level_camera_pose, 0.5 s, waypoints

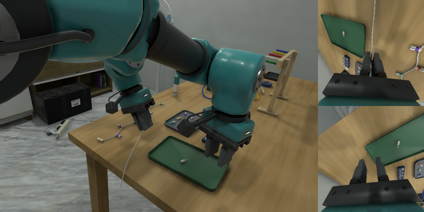R 157 294 366, 2 100 1, -60 0 80, 26. L -16 332 532, 42 88 -24, -69 48 55, 8. Camera 1172, 4 45 89, 100 -8 0
R539573341502600501440500580026 L496583383542588476431548555008

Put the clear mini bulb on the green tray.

R543573334502600501440500580026 L497584383520598492409522537000
